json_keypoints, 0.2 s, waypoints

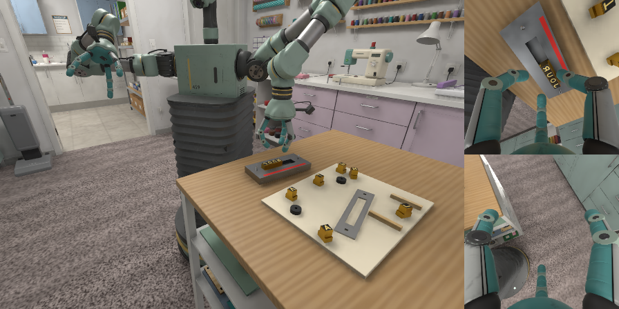R 418 -221 1070, 61 31 -73, 10 -95 -31, 142, tips 0 -82 147, 71 41 147, -71 41 147. L 305 350 877, 1 0 -100, 68 73 1, 51, tips 0 36 147, 28 -16 146, -28 -16 147. Base. Camera 995 443 1166, -85 -31 -43, -34 94 -1
{"right": {"points": [345.1, -257.8, 1157.9, 409.9, -144.5, 1095.2, 426.4, -297.7, 1044.9], "thumb": [0.0, -81.8, 146.7], "index": [70.7, 40.8, 146.7], "middle": [-70.7, 40.8, 146.7]}, "left": {"points": [303.3, 350.5, 996.7, 329.4, 376.3, 877.0, 280.9, 324.1, 876.4], "thumb": [0.0, 36.3, 146.6], "index": [28.1, -16.1, 146.3], "middle": [-27.8, -16.0, 146.6]}, "base": [0.0, 0.0, 0.000]}

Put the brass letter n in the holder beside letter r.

{"right": {"points": [345.5, -257.5, 1157.7, 410.3, -144.1, 1095.0, 426.8, -297.4, 1044.7]}, "left": {"points": [303.3, 350.8, 998.8, 328.3, 375.8, 879.1, 281.3, 325.2, 878.6], "thumb": [0.0, 32.5, 146.6], "index": [28.0, -16.1, 146.4], "middle": [-28.3, -16.1, 146.7]}}
